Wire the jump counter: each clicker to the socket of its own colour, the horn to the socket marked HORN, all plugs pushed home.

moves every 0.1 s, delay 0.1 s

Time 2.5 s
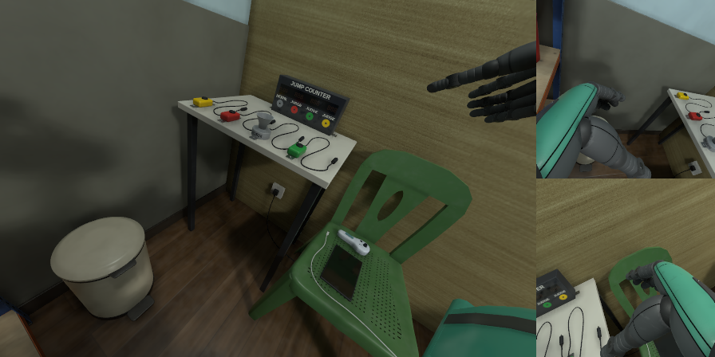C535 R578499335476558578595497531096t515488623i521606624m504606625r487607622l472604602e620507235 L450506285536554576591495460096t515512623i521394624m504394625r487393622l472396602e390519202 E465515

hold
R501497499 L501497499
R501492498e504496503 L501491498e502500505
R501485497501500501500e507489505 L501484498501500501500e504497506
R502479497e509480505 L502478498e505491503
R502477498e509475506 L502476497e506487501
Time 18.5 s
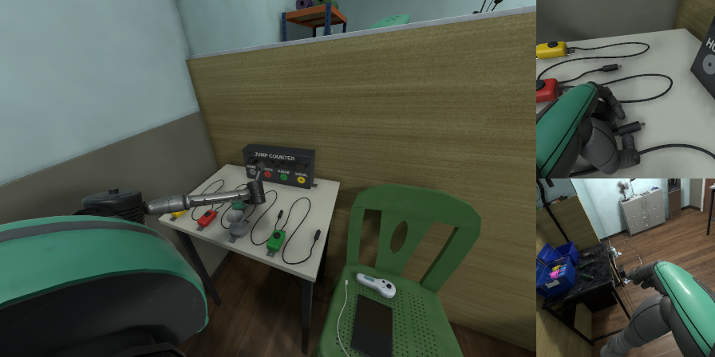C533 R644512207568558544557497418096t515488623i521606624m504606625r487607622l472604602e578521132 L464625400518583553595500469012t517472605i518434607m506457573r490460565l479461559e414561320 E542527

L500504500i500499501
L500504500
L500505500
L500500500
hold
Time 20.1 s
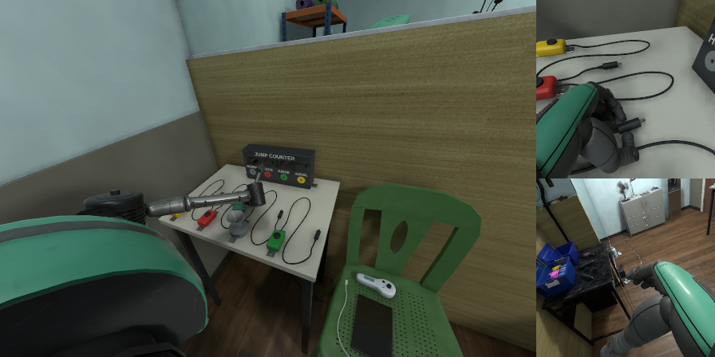C533 R644512207568558545557497418096t515488623i521606624m504606625r487607622l472604602e578521132 L464627400518583553595500469007t517469606i518438608m506457574r490460566l479461560e415562320 E542527

Lt500497500i500505500
Lt500499499i500502499
Lt501489494i502511493m500500498r500500498l500500498
Lt503479488i505519487m500500497r500500497
Lt504475484i506522483m500500497l501500497
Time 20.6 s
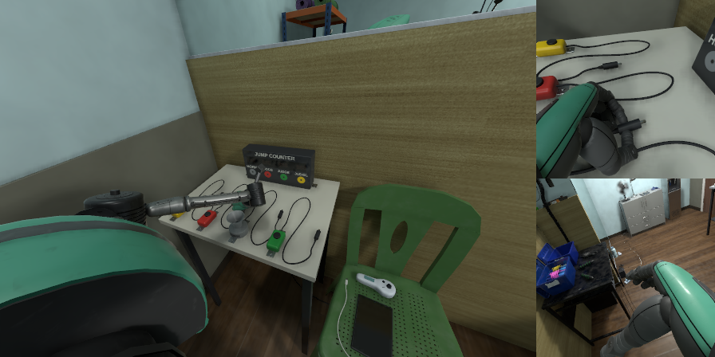C533 R644512207568558545557497418096t515488623i521606624m504606625r487607622l472604602e578521132 L464626400518583553595500469002t517467606i519443607m506457574r490460566l479461559e415562320 E542527

Li505523483m500500497r500500497
Lm500500497r500500497l501499498
Lm500500497r500500497l500500498
Lt503476484m500500497r500500497l500500498
hold
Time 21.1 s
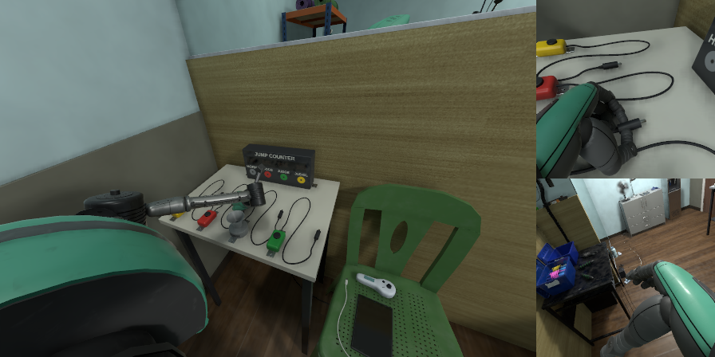C533 R644512207568558545557497418096t515488623i521606624m504606625r487607622l472604602e578521132 L464626400518583553595500469001t518465606i519443608m507456569r490460561l479460555e415562320 E542527

Li505524481m500500497r500499497l500499498
hold
Lm500500497l500499498
L500501500
Lm500499498r499499499l500499499
hold
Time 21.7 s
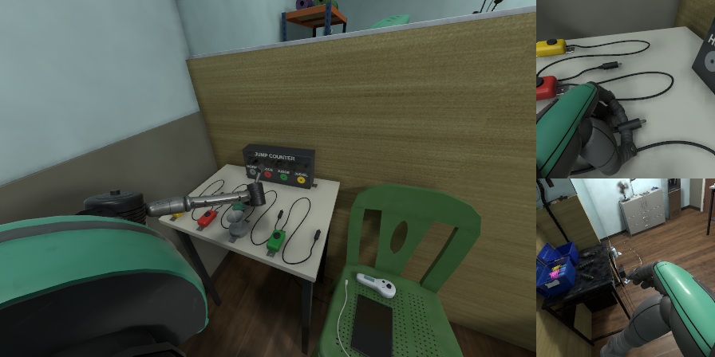C533 R644512207568558545557497418096t515488623i521606624m504606625r487607622l472604602e578521132 L464626400518583553595500469001t517465606i519443609m507456564r490459557l478459552e415562320 E542527

hold
L502490504500501501500m500499500r500499499l500500499
L505479509499501501500
L514475522498502501500
L522480534496503501500
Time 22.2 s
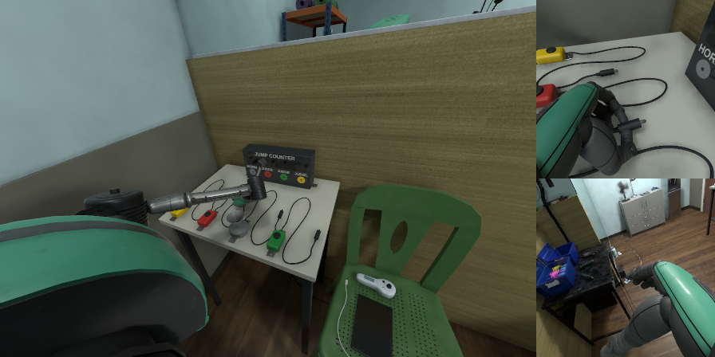C533 R644512207568558544557497418096t515488623i521606624m504606625r487607622l472604602e579521132 L466621403517584552595500468001t517465606i519443609m507455563r490458556l478459551e415561321 E542527

L526487543496503502500
L526494544496503502500
L522499537497503501500
L516501527498502501500
L508501515
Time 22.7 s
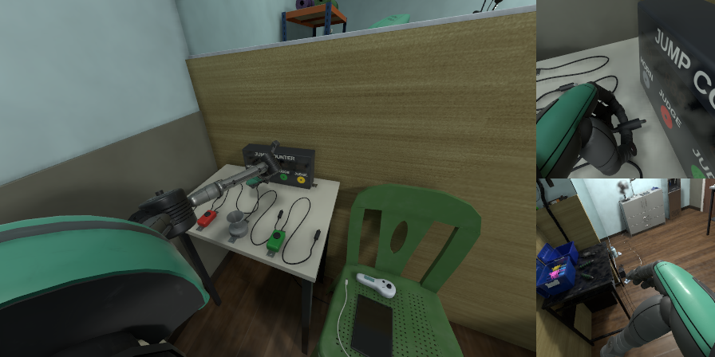C533 R644512207568559544557497418096t515488623i521606624m504606625r487607622l472604602e578521132 L478617423518588544593500463001t517465606i519443609m507455563r490458556l478459551e436569328 E542527

L503500505
hold
hold
hold
L501500502
L502500504501499500500
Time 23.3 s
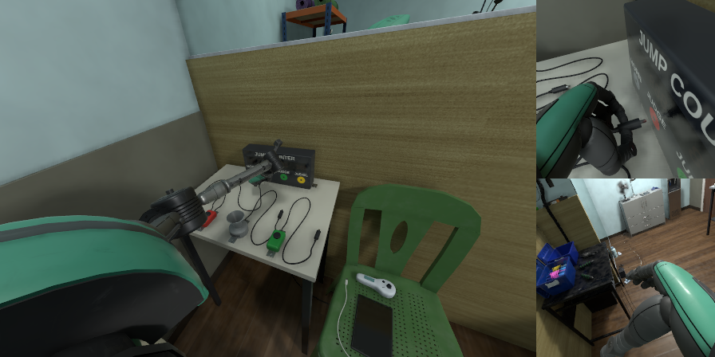C533 R644512207568558545557497418096t515488623i521606624m504606625r487607622l472604602e578521132 L480617426518588543593500462001t517465606i519443609m507455563r490458556l478459551e441569329 E542527

L503500504501498499500
L504500504501497499500
L503499504
L502499503
L501500502
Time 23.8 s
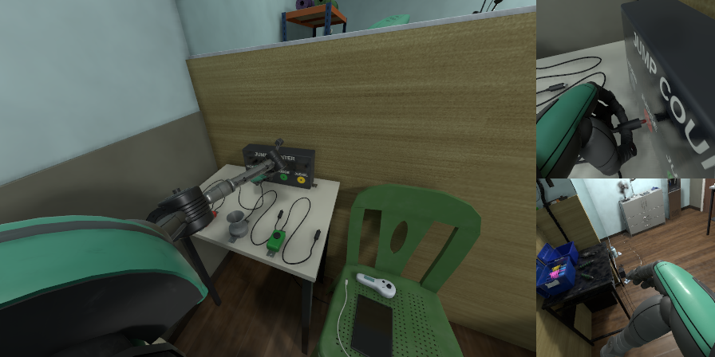C533 R644512207568558544557497418096t515488623i521606624m504606625r487607622l472604602e578521132 L481618428517588545594500465001t517465606i519443609m507455563r490458556l478459551e445569330 E542527

L501500503
L501499503
L502499503
L503499504
L505500506
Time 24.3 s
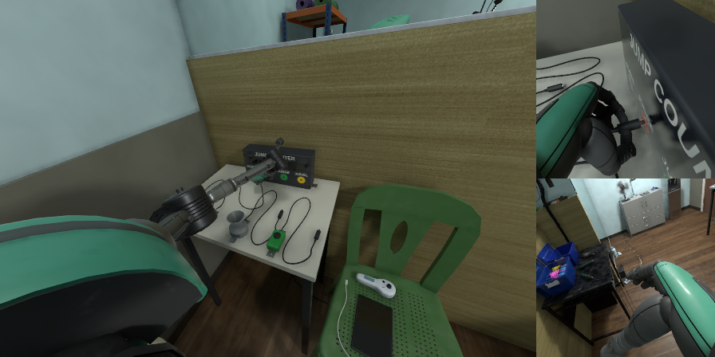C533 R644512207568558545557497418096t515488623i521606624m504606625r487607622l472604602e579521132 L482618429517588545594500465001t517465606i519443608m507455563r490458556l478459551e447569330 E542527

L506500506
L507499506
L507499508
L509499508
L509500508
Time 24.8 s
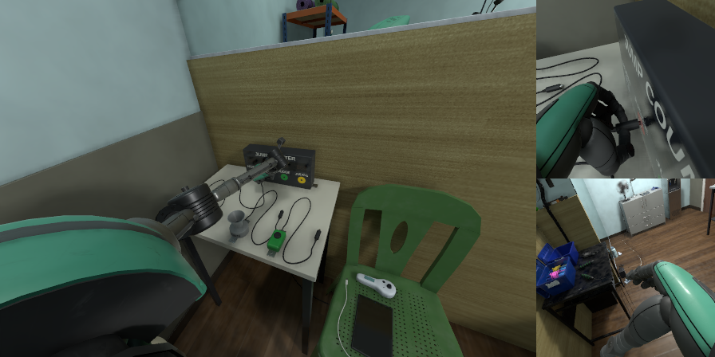C533 R644512207568558545557497418096t515488623i521606624m504606625r487607622l472604602e579521133 L483618431516588545594500466001t515465606i518443609m507455563r490458556l478459551e451569331 E542527

L510499508
L510500508
L510500509
L508500507
L506500504
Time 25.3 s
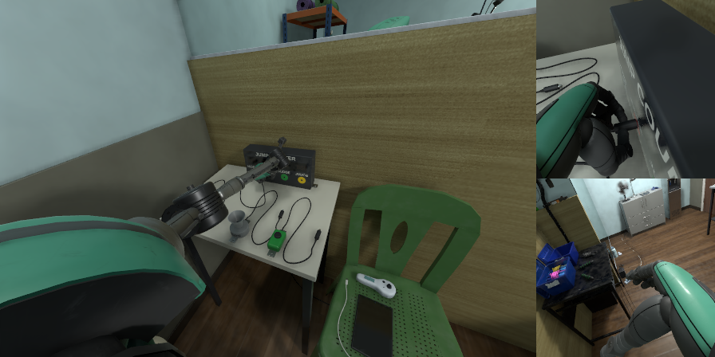C533 R644512207568558545557497418096t515488623i521606624m504606625r487607622l472604602e579521133 L484618433516588545594500466000t513464605i518442609m507455563r490458556l478459551e454568332 E542527

L505500502e498496501
L504500501e498496501
Le501498501
hold
hold
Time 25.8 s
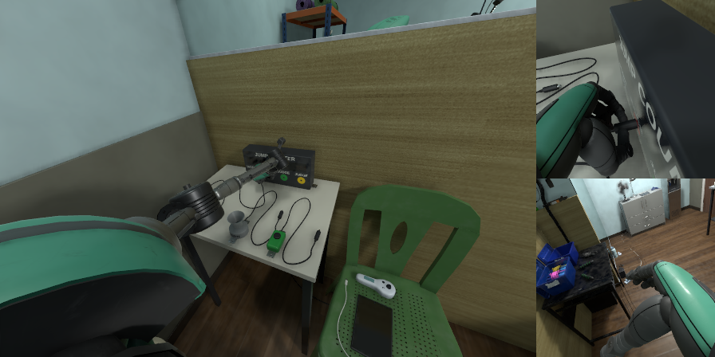C533 R644512207568558545557497418096t515488623i521606624m504606625r487607622l472604602e579521132 L483618432516588546594500466000t513464605i519442609m507455563r490458556l478459551e452568331 E542527

hold
L503500499
L501499497
L501499497
L501499498
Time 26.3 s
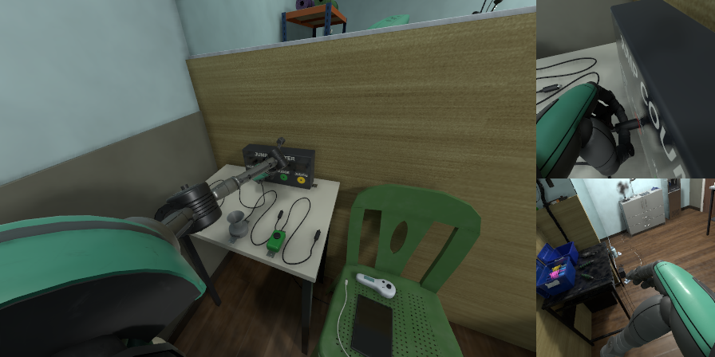C533 R644512207568558544557497418096t515488623i521606624m504606625r487607622l472604602e579521132 L483618431517588545594500466001t515464606i519442609m507455563r490458556l478459551e450568330 E542527

hold
hold
L502499499t504482489i504519487r500499500
L503499500t501494497i501508497r500499500
Lt500501500i500500501r500501500
L502499500t500502500i500499500r500501500
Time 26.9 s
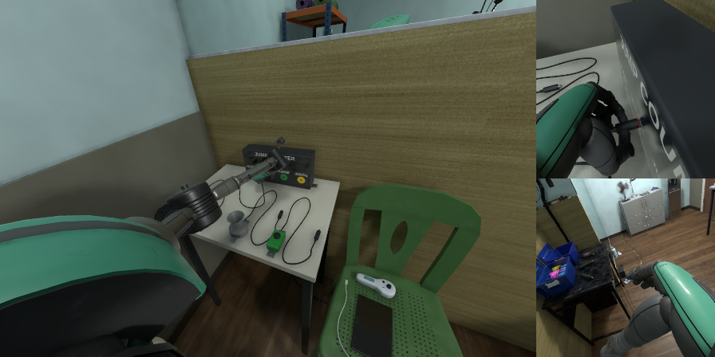C533 R644512207568558544557497418096t515488623i521606624m504606625r487607622l472604602e579521132 L483618431516588545594500466001t515464606i518442609m507455563r490457556l478459551e450568331 E542527

Li500498499
L502499500t500502500i500498499
L500492498t501505500i500495499m500501502r500500501l500501501
L498486494t501507502i499492499m500501505r500501502l500501503
L496486485t502505501m500500506r500501506
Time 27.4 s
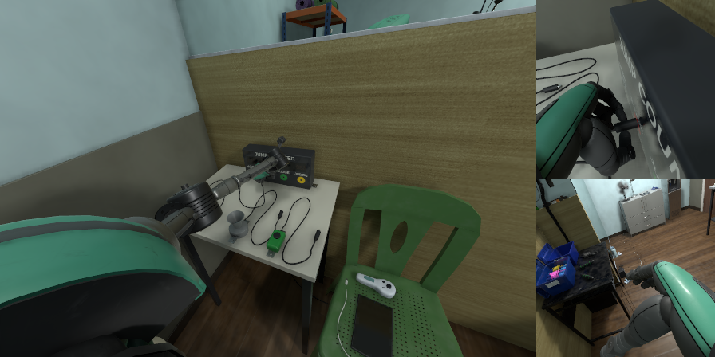C533 R644512207568558544557497418096t515488623i521606624m504606625r487607622l472604602e578521132 L483616431517588545594500465007t515468606i518437609m507455563r490458556l478459551e450568331 E542527

L497490474501500500500i499498499m500500506r500501504l501501506
L501494461m500500506l501500504
L506496450501499499500m500501505r500500502l501500502
L510498445501499499500l500500502
L512501445501500500500r500500502e480500493
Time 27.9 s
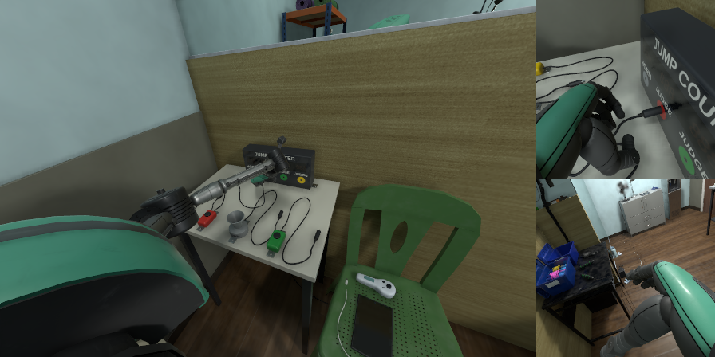C533 R644512207568558544557497418096t515488623i521606624m504606625r487607622l472604602e579521132 L484611415517587547594500466014t517473607i517432607m507456573r490459561l478460557e435568328 E542527

L514505446501500500500r500500502e487502494
L515508447501499499500r500500502l501500501e493506495
L516514448501499499500r500500502e499510495
L516518452501499499500r500500502
L512521464l500501501
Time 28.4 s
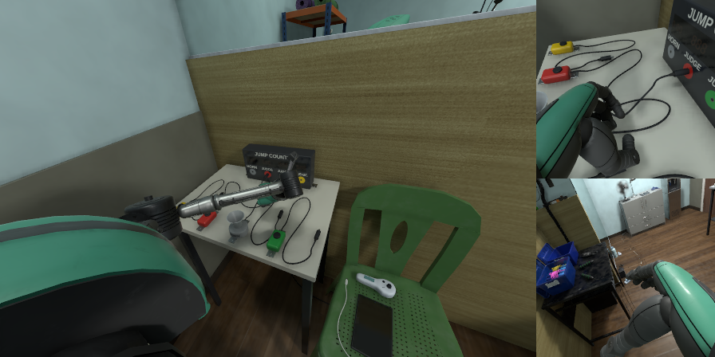C533 R644512207568559544557497418096t515488623i521606624m504606625r487607622l472604602e579521132 L492614386518585550594500467013t517473607i517433607m507456574r490459565l479460559e429571324 E542527

L507522478501500500500
L504515490
hold
hold
hold
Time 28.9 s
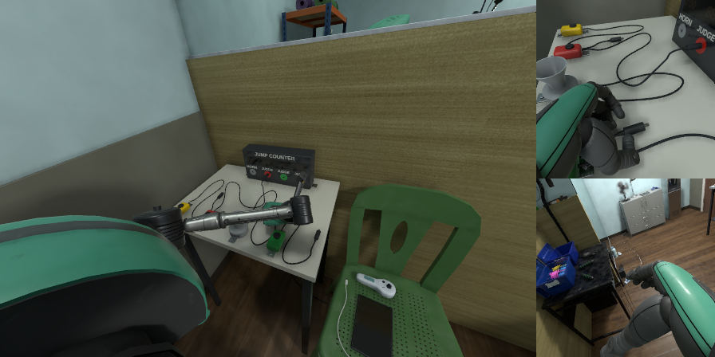C533 R644512207568558544557497418096t515488623i521606624m504606625r487607622l472604602e578521132 L495622376518584552594501467013t517473607i517433607m507456574r490459566l479461560e430576322 E542527

L500506504499501500500
L501512507t501499499i500502500
L501512505499501500500t501496498i501504499r500500499l500500499
L500508502t500499500i500501500r500501500l500499500
Lt500496499i500504499m500500499r500500499l500500499
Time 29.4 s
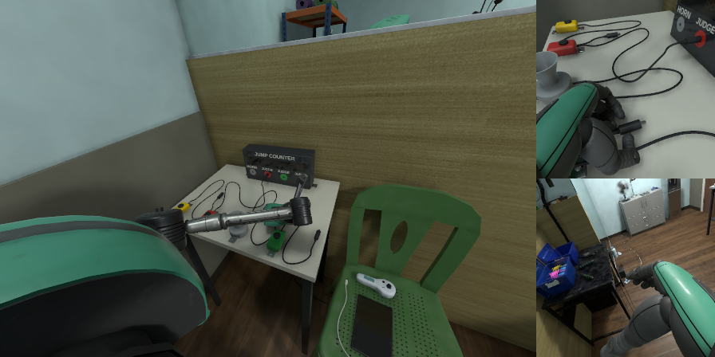C533 R644512207568558544557497418096t515488623i521606624m504606625r487607622l472604602e578521132 L496626377519584551594500466011t517472606i517434607m507456574r490459566l479461560e431577322 E542527

Lt500501501i500499501m500500501r500500501l501500500
Lt500500501i500502501
Lt500497501i500504501
L500500500
Lt500496500i501505500
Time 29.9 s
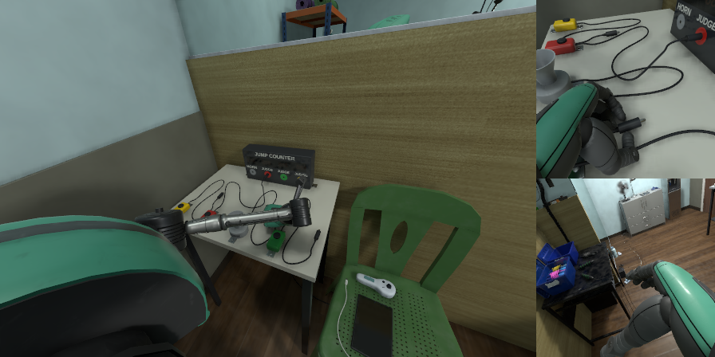C533 R644512207568558545557497418096t515488623i521606624m504606625r487607622l472604602e578521132 L496627378519584550594500466008t517470607i518437608m507457575r490460566l479461559e431577321 E542527

Lt500497500i501505500
Lt500500499i500501500
Lt501492495i502509495m500500498r500500498l500500499
Lt503481489i504518488m500500497r500500497l500500498
Lt503475484i505523483m500500497l500500497
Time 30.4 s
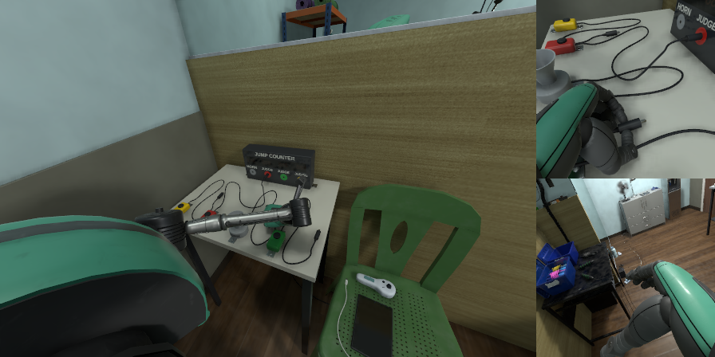C533 R644512207568558545557497418096t515488623i521606624m504606625r487607622l472604602e578521132 L496627378519584551594500466002t517467606i519442608m507456574r490460566l479461559e431577322 E542527

Lm500500497r500500497
Lm500500497r500500497l501500497
L500500500m500500497r500500497
Lm500500497r500500497l501499498
Lm500500497r500500497l500500498
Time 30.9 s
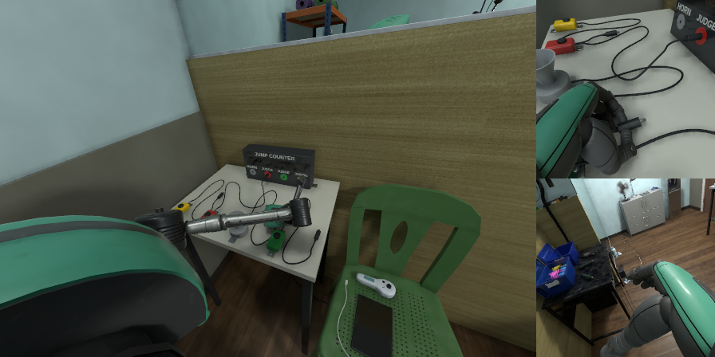C533 R644512207568558545557497418096t515488623i521606624m504606625r487607622l472604602e578521132 L496627378519584551594500466000t517465606i518442608m507456569r491460561l479461555e431577322 E542527

hold
Lm500500497r499499498l500499498
hold
hold
L494491505m500499498r500499499l500499499
L487482511
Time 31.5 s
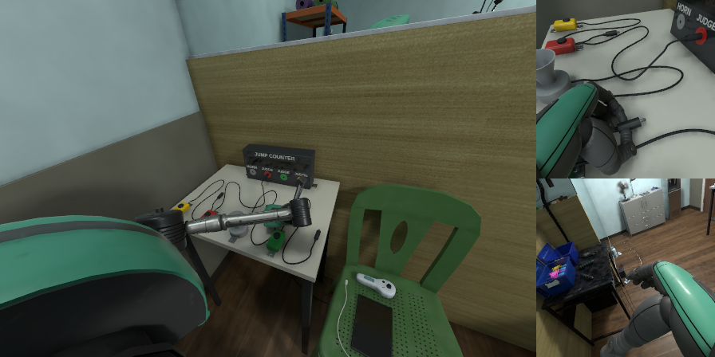C533 R644512207568558545557497418096t515488623i521606624m504606625r487607622l472604602e578521132 L495627378519584550594500465000t517464606i518442608m507456564r490459557l479459552e431577322 E542527

L475480521
L466483530498501500500r500499499e476474502
L461487536497501501500e477473501
L462491539498501501500e482477500
L464495541498501501500
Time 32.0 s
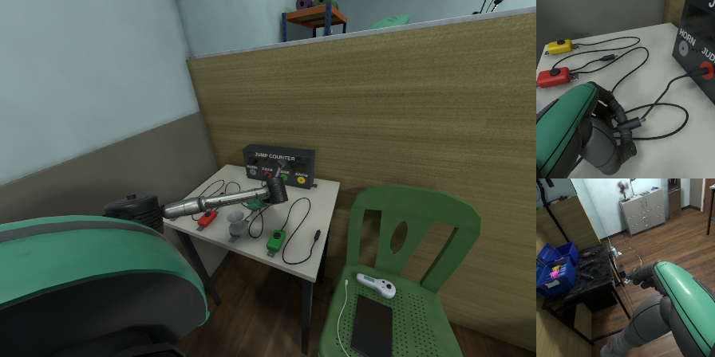C533 R644512207568558545557497418096t515488623i521606624m504606625r487607622l472604602e579521132 L480618392518586548594500465001t517464606i518442608m507455563r490458556l478459551e421567322 E542527

L466496543498501501500
L469498546498500501500
L473499548498500501500
L480500551498501501500
L488501552499501501500
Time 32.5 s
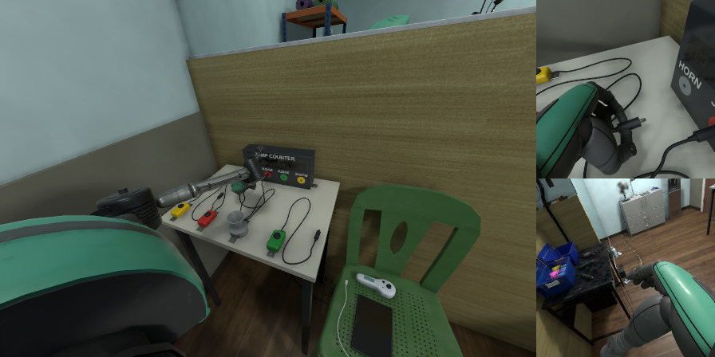C533 R644512207568558545557497418096t515488623i521606624m504606625r487607622l472604602e578521132 L462617416518588544593499464001t517464606i518442608m507455563r490458556l478459551e420563323 E542527

L498502543499500501500
L505501532499500501500
L506500517
L504500505
hold
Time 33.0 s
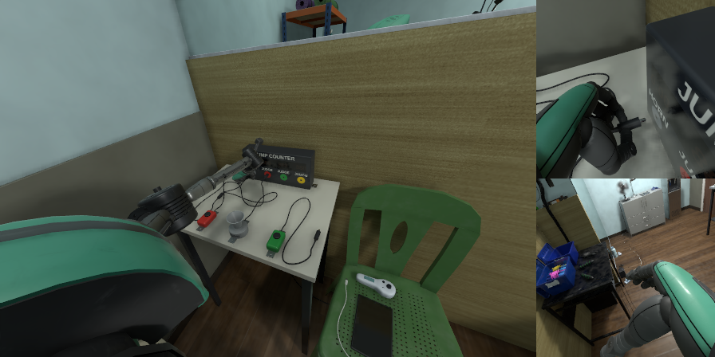C533 R644512207568558544557497418096t515488623i521606624m504606625r487607622l472604602e578521132 L461618433517590541593499463001t517464606i518442608m507455563r490458556l478459551e436567329 E542527

hold
hold
hold
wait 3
L501499501
L502499502
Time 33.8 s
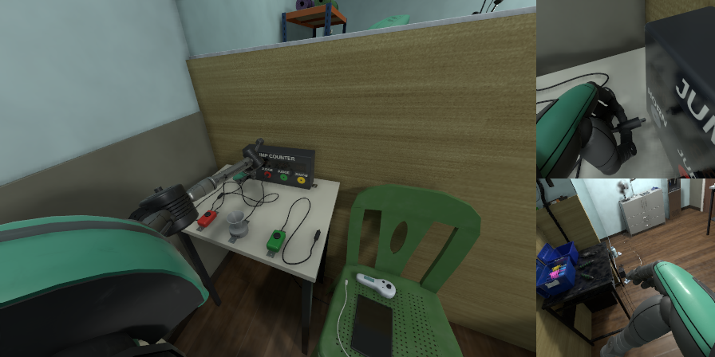C533 R644512207568558545557497418096t515488623i521606624m504606625r487607622l472604602e578521132 L462618433517589542593500463001t517464606i518442608m507455563r490458556l478459551e437567329 E542527

L503499504499499501500
L503499504
L503500504499499501500
L501499504499498501500
L502499504
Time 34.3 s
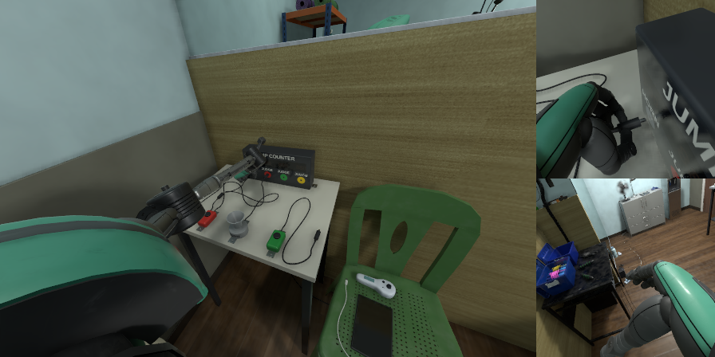C533 R644512207568558544557497418096t515488623i521606624m504606625r487607622l472604602e578521132 L463618435515590541593500464001t517464606i518442608m507455563r490458556l478459551e441567330 E542527

L501499503
L501500503
L501500503
L502499503
L502499503
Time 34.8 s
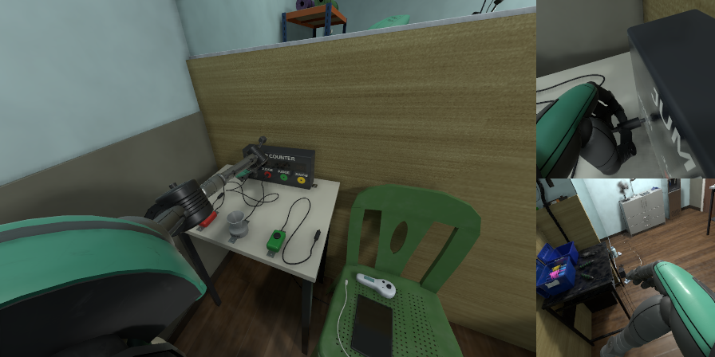C533 R644512207568558545557497418096t515488623i521606624m504606625r487607622l472604602e579521132 L464618437515590540594500465001t517464606i518442608m507455563r490458556l478459551e445566331 E542527

L503500504
L505500505
L506499506
L507499506
L508500507
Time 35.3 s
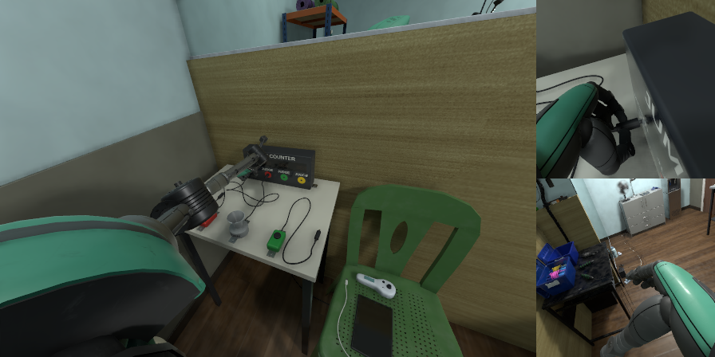C533 R644512207568558545557497418096t515488623i521606624m504606625r487607622l472604602e579521132 L464618438514591540594501466000t515464606i518442608m507455563r490458556l478459551e449565332 E542527

L509500508
L509500508
L510499507
L511499508
L511499509
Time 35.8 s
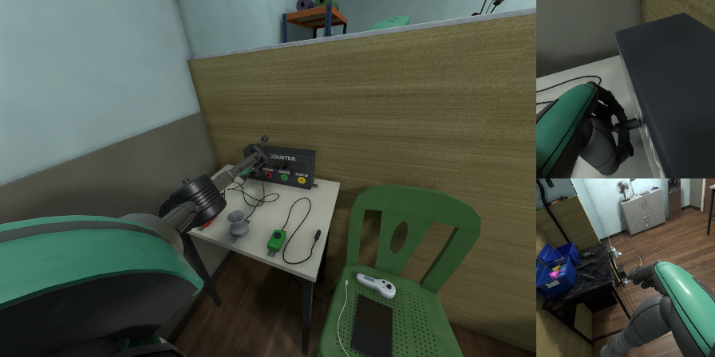C533 R644512207568558545557497418096t515488623i521606624m504606625r487607622l472604602e579521133 L465618440514591540594501466000t514463605i518442608m507455563r490458556l478459551e454564333 E542527

L510499507
L508499505
L506499503
L505499501
L505499501
